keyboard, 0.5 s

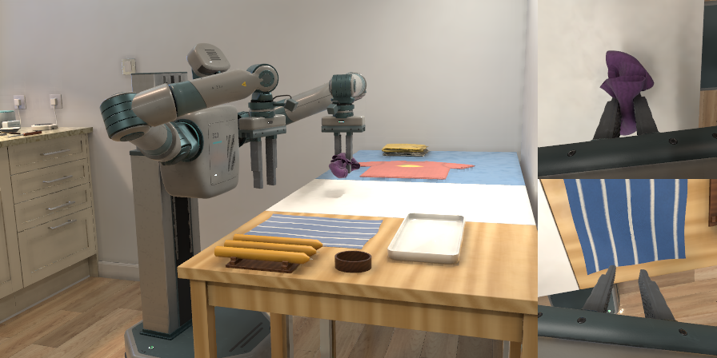R -19 272 1458, 0 100 0, -64 0 -77, 40. L 226 307 1820, 0 100 0, -93 0 36, 19. Base. Camera 1183, -1 18 98, 100 3 0

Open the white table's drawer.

L> w1 x9 B -21 -1 0.0
